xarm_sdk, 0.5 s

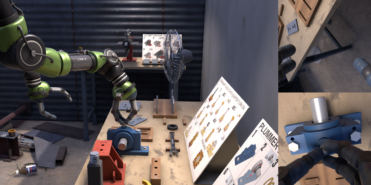R 514 45 932, -2 1 -100, -92 39 2, 0, tips 0 -9 145, 12 7 146, -12 3 145. L 282 245 939, 70 14 -70, -68 -19 -71, 80, tips 0 50 145, 12 -48 146, -12 -48 146. Base. Camera 287 -1050 1350, 24 93 -27, 97 -25 0
right.set_servo_cartesian([513.7, 44.8, 932.4, 178.8, 0.0, -113.2])
right.set_gripper_position(0)
right.move_thumb(0.0, -8.8, 144.9)
right.move_index(11.5, 7.4, 145.8)
right.move_middle(-11.5, 2.8, 145.1)
left.set_servo_cartesian([282.0, 244.8, 938.9, -134.8, -2.3, -76.4])
left.set_gripper_position(541)
left.move_thumb(0.0, 49.7, 145.0)
left.move_index(11.5, -47.5, 146.5)
left.move_middle(-11.5, -47.8, 146.4)
base.move(0.0, 0.0, 0.0)

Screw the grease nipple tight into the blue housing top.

right.set_servo_cartesian([517.9, 37.6, 931.5, 180.3, -0.4, -188.7])
right.move_thumb(0.0, -3.9, 142.9)
right.move_index(11.5, 4.5, 144.6)
right.move_middle(-11.5, 2.9, 145.3)
left.set_servo_cartesian([281.8, 244.7, 939.0, -134.8, -2.2, -76.4])
left.move_thumb(0.0, 49.5, 145.0)
left.move_index(11.5, -47.8, 146.5)
left.move_middle(-11.5, -48.0, 146.4)
base.move(-0.2, 0.0, 0.0)
